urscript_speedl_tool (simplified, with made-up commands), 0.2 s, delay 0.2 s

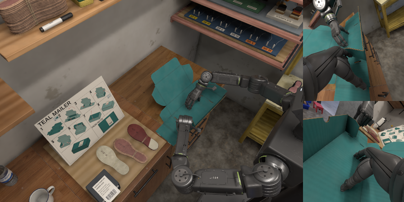R 289 1159 867, 1 100 -8, -72 -5 -69, 81, tips 12 -12 103, 18 89 104, 4 90 105, -11 90 102, -24 88 86. L 214 1123 673, -2 100 -5, -30 -5 -95, 60, tips 13 11 103, 12 -88 104, 5 -37 62, -8 -34 55, -18 -33 50. Base. Camera 2082, 1 79 61, 100 -1 0

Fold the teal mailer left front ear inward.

right: speedl(in_tool([0.000, 0.000, 0.000, 0.00, 0.00, 0.00]), a=5)
right: rq_move(21)
right: set_thumb([0.003, 0.005, 0.005])
right: set_index([0.000, 0.000, 0.000])
right: set_middle([0.000, 0.000, 0.000])
right: set_ring([0.000, 0.000, 0.000])
right: set_little([0.000, 0.000, 0.000])
left: speedl(in_tool([0.065, -0.008, 0.022, 0.00, 0.00, 0.00]), a=5)
left: rq_move(62)
left: set_thumb([0.000, 0.000, 0.000])
left: set_index([0.000, -0.005, -0.001])
left: set_middle([0.000, 0.000, 0.000])
left: set_ring([0.000, 0.000, 0.000])
left: set_little([0.000, 0.000, 0.000])
set_base([0.000, 0.000, 0.00])
